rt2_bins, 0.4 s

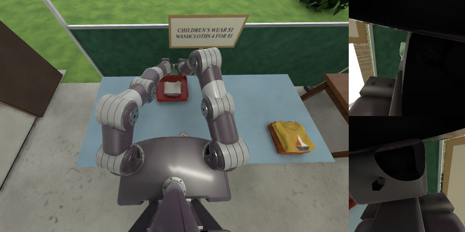R 714 -62 200, 81 13 -57, 58 0 82, 2. L 716 29 200, 80 -4 -60, -60 0 -80, 3. Base. Camera 3 -2 842, 42 -1 -91, -3 -100 0

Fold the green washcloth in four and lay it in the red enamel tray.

0 128 128 128 128 128 128 255 128 128 128 128 128 128 255 128 128 128
